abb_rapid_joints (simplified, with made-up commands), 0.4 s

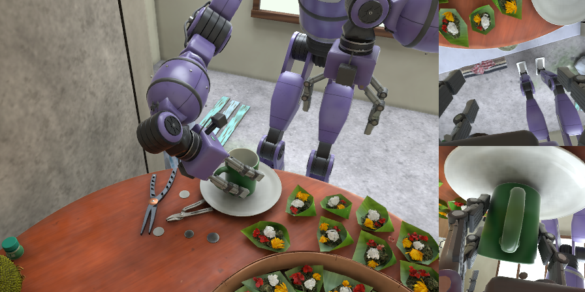R joints 81 20 -20 32 72 -109 60, 599 -30 814, -55 49 -68, -67 -74 1, 76. L joints 78 66 -51 124 -99 96 -107, 468 141 941, 0 0 -100, 0 -100 0, 128. Torso joints 446. Camera 1179 188 1403, -70 -33 -64, -43 90 1
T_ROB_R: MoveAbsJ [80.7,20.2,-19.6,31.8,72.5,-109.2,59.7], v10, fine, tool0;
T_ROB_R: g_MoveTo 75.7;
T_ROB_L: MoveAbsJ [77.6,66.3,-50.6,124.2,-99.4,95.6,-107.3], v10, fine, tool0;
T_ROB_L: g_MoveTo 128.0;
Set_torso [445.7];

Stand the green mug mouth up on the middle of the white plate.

T_ROB_R: MoveAbsJ [81.0,19.8,-19.9,30.4,72.0,-108.6,58.8], v20, fine, tool0;
T_ROB_R: g_MoveTo 108.7;
